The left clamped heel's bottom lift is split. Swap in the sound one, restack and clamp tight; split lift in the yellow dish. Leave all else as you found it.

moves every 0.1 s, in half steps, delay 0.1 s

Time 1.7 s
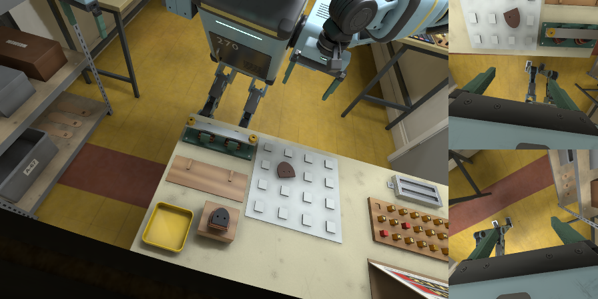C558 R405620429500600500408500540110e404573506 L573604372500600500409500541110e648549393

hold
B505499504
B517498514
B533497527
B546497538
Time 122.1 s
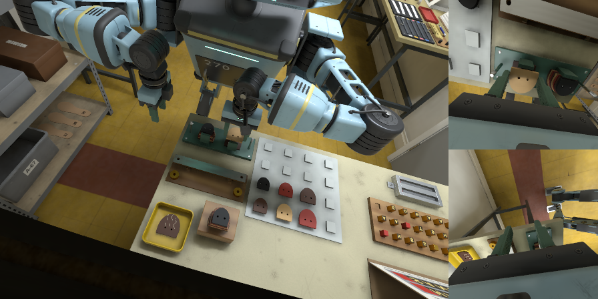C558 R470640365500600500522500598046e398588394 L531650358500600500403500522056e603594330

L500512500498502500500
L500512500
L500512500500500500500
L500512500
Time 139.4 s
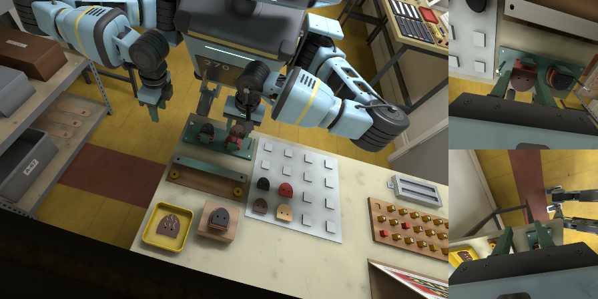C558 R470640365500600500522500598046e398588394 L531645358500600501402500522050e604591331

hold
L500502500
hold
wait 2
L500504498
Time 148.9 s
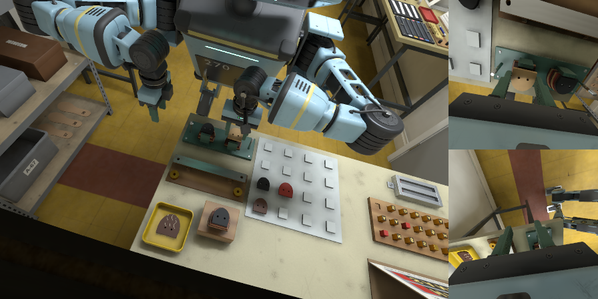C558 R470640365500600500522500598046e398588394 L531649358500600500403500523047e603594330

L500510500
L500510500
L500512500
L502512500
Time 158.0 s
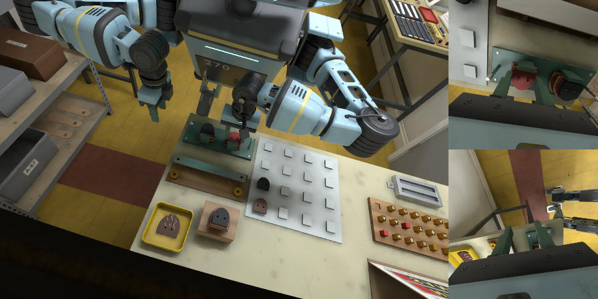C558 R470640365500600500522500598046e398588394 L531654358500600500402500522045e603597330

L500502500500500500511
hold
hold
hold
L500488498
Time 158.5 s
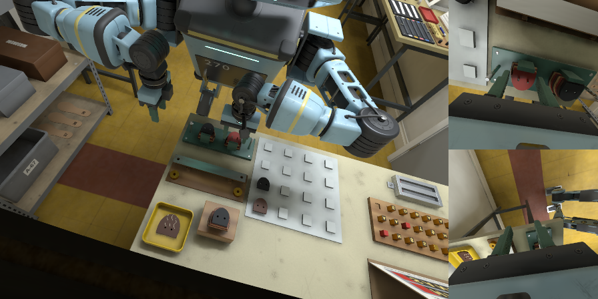C558 R470640365500600500522500598046e398588394 L531654358500600500402500522056e603597330

L502462496
L505446486
L510448469
L519464445
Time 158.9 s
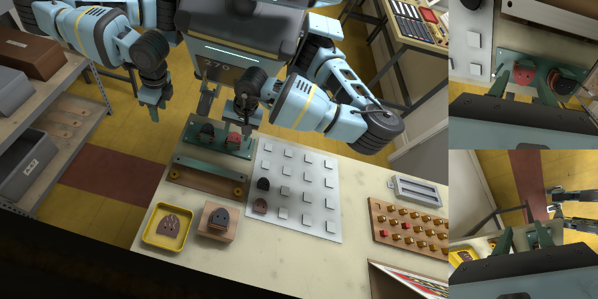C558 R470640365500600500522500598046e398588394 L531647357500600500402500522056e604593331

L530482420
L535496406
L539502402
L538502400
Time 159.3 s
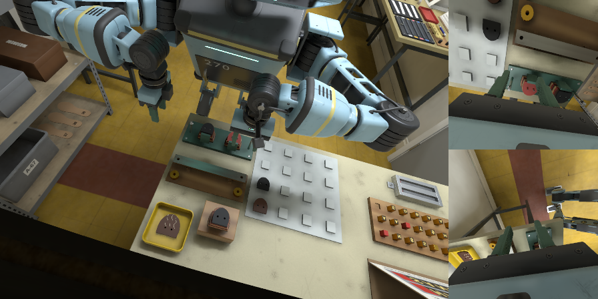C558 R470640365500600500522500598046e398588394 L537642341500600500402500522056e614593333

L537500400e527498511
L537504400
L537514400
L533534412
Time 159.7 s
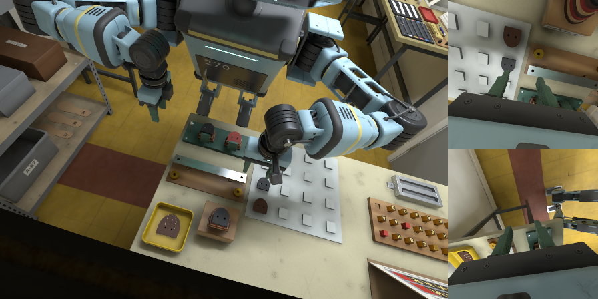C558 R470640365500600500522500598046e398588394 L545643318500600500402500522056e620594335

L526552430500500498500
L517556453
L507544478
L502526494
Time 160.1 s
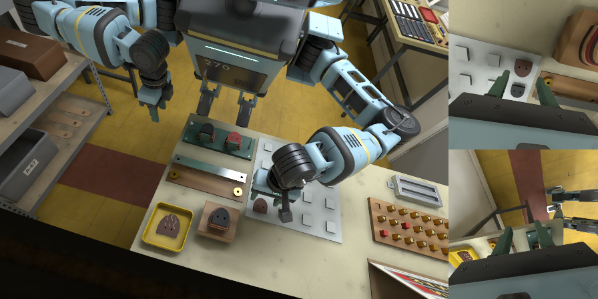C558 R470640365500600500522500598046e398588394 L551652303500600501402500522056e621599335

hold
hold
hold
L498514502500500502500
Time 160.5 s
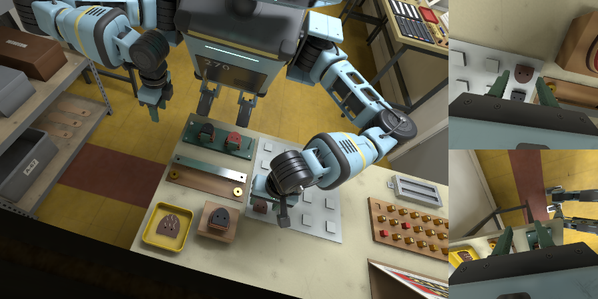C558 R470640365500600500522500598046e398588394 L551656302500600500402500522056e621601335

L498526502
L500528500
L500522500
L498514502
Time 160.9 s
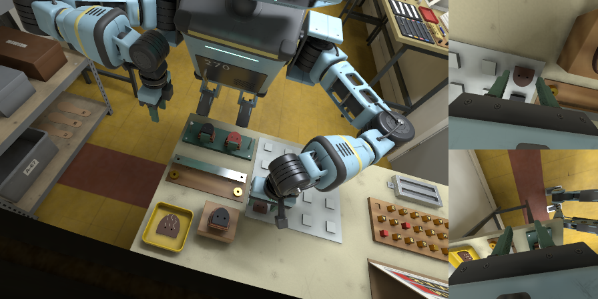C558 R470640365500600500522500598046e398588394 L551660302500600500402500522056e621603335

hold
hold
hold
L500500498500500500481
hold
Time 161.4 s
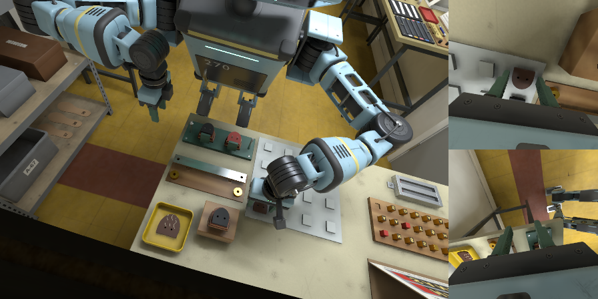C558 R470640365500600500522500598046e398588394 L551662302500600500402500522056e621604335

L500500500
hold
L500494500e504490502
L500482500500500500492
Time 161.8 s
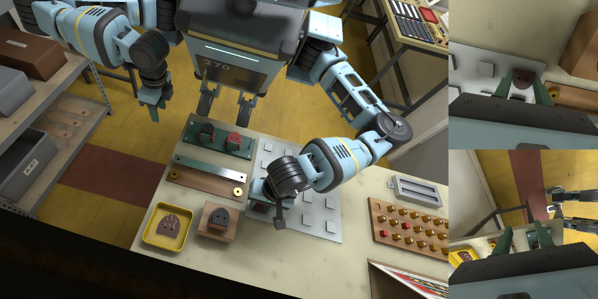C558 R470640365500600500522500598046e398588394 L551662302500600500402500522042e621604335

L498464506
L495446516
L488438535
L477446559
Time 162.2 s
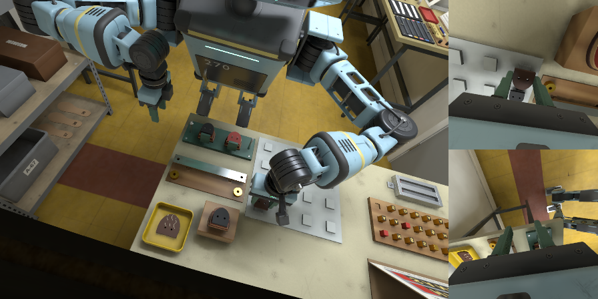C558 R470640365500600500522500598046e398588394 L550654304499600500402500522042e621600335

L470462580e498476500
L465482592e490482497
L463496598e482494493
L465500598e477498491
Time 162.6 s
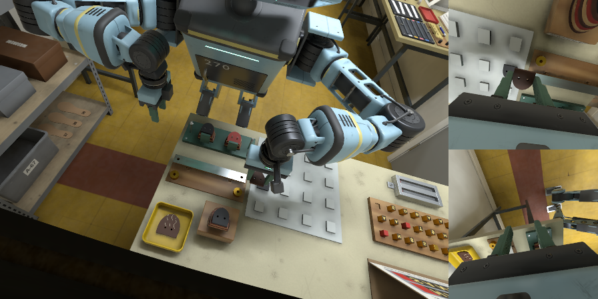C558 R470640365500600500522500598046e398588394 L544646320500600500402500522042e620595335

L465498598500500500500e471490490
L463498598
L465500594
L467500586
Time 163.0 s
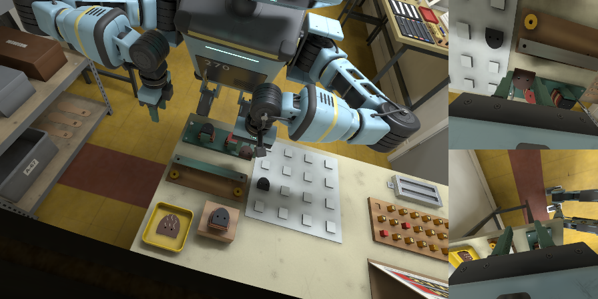C558 R470640365500600500522500598046e398588394 L537645342500600499402500522042e613594333

L474502570
L484504545
L491508523
L496514508
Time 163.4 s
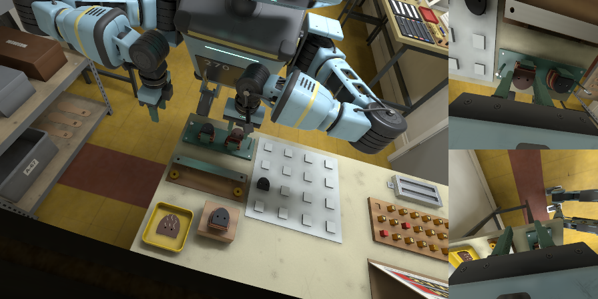C558 R470640365500600500522500598046e398588394 L531646357500600500402500522042e604593331

L500514502
L500508500
hold
hold
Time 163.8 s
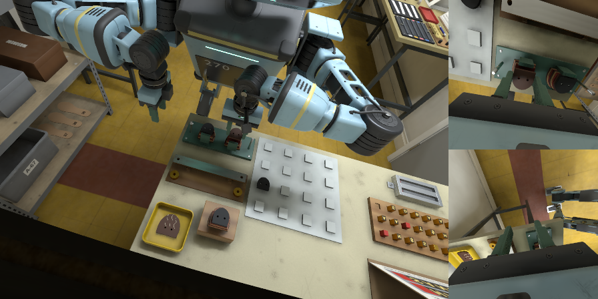C558 R470640365500600500522500598046e398588394 L531648358500600500402500522042e603595330

hold
L500502498500502500500
hold
L500506498
L500510498498500500500
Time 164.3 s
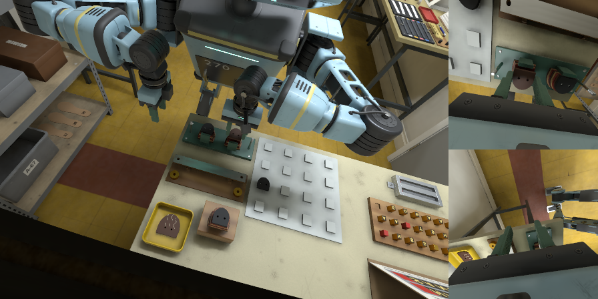C558 R470640365500600500522500598046e398588394 L531649358500600500403500523042e603595330

L500510500
L500510500
L500512500
L500512500
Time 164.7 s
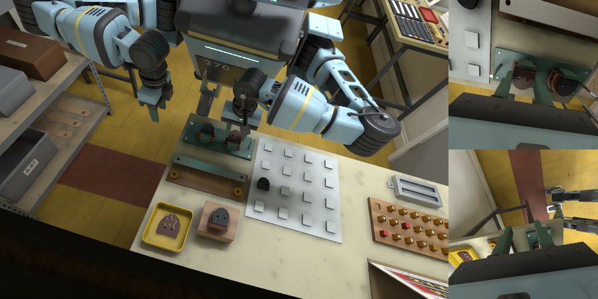C558 R470640365500600500522500598046e398588394 L531651358500600499403500523042e603596330

L500512500
hold
hold
L500502500500500500511
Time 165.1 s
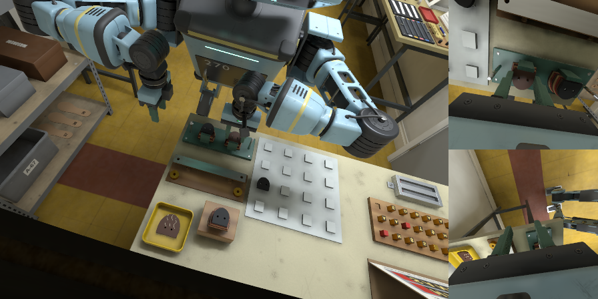C558 R470640365500600500522500598046e398588394 L531653358500600499403500523042e603597330

hold
hold
hold
hold
L500486500
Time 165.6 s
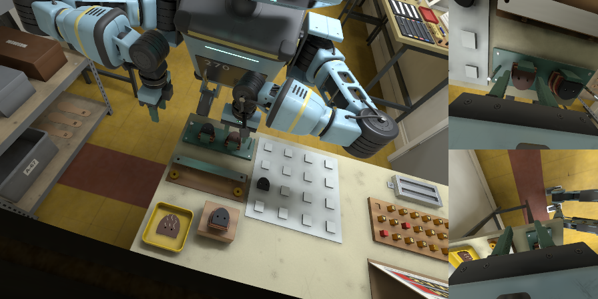C558 R470640365500600500522500598046e398588394 L531653358500600499403500523053e603598330

L502468498
L507456488e512470505
L517454473e529470508
L533468452e551486513
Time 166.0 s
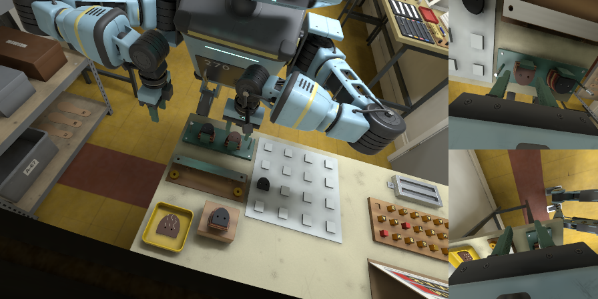C558 R470640365500600500522500598046e398588394 L532646356500600499403500523053e604594331

L546488431502500500500e567502518
L554498421
L557502417
L557512415
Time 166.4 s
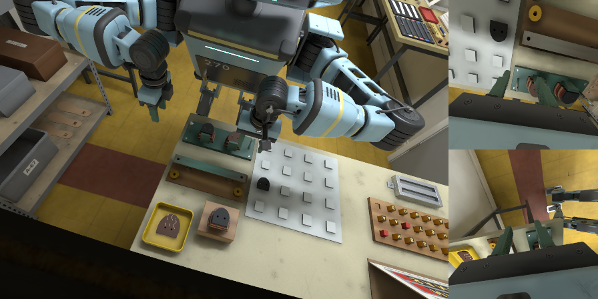C558 R470640365500600500522500598046e398588394 L542643341500600500403500523053e617593334

L557524417
L550540429
L539552444
L522548467
